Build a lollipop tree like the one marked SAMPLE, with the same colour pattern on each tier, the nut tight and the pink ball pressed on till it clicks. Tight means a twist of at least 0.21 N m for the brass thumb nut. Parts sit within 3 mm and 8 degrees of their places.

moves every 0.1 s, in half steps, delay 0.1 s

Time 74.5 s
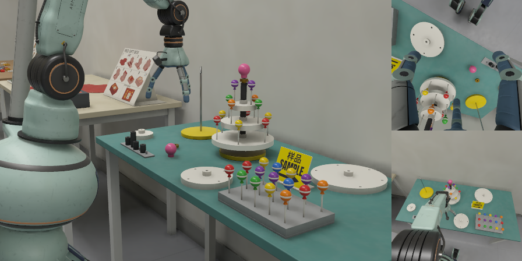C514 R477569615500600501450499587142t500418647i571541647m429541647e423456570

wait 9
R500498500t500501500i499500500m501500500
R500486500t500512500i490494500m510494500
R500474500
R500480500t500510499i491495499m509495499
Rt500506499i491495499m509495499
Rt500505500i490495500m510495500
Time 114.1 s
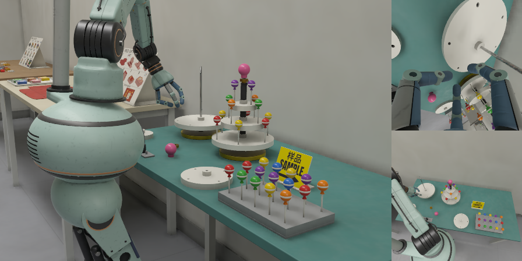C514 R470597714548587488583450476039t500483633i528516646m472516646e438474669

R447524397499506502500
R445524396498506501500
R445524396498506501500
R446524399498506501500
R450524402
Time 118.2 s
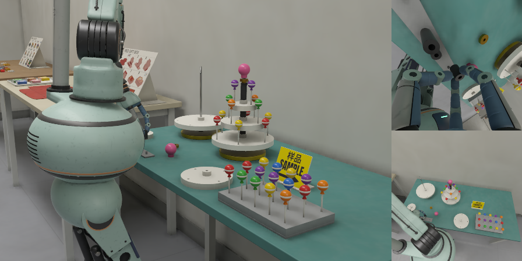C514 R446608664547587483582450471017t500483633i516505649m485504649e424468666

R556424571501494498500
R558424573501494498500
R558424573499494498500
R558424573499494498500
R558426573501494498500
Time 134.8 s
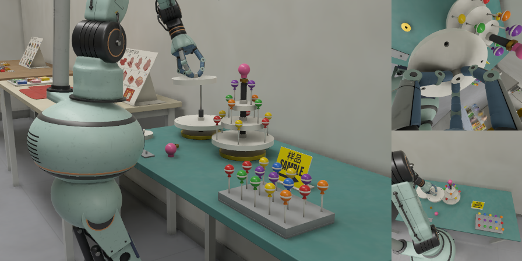C514 R492558665536587466562451439020t500483634i518507644m483507644e447443629

R511454618504460501500
R511464620502458501500
R510476622501458502500
R511490624501462502500
R510498622502466501500
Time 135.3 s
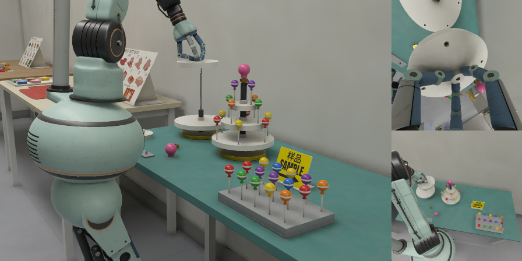C514 R494548699544588483582453467020t500483634i518507644m483507644e446447638

R510504609502474501500
R509508596502480501500
R509510578502488501500
R506508558
R504504530502498499500
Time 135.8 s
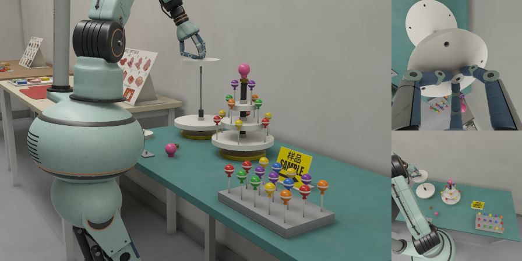C514 R496549726545589492587455483020t500483634i518507644m483507644e448458653

hold
hold
hold
hold
R499502502
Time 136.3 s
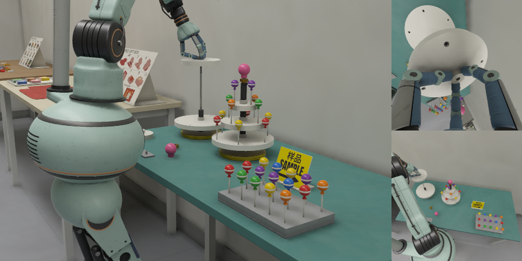C514 R497550728545589493587454484020t500483634i518507644m483507644e448461656

R499504502
R500508500
R500510500
R500510500498500499500
R500510500
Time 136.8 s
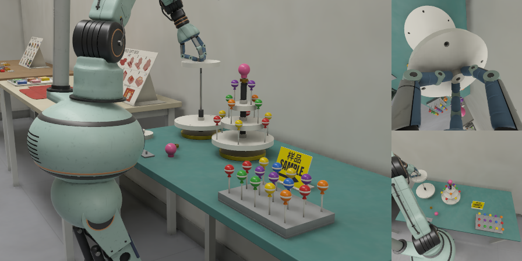C514 R497552728545589493587454484020t500483634i518507644m483507644e448461656

R500510500
R500510500
R500510500
R500510500
R500506500
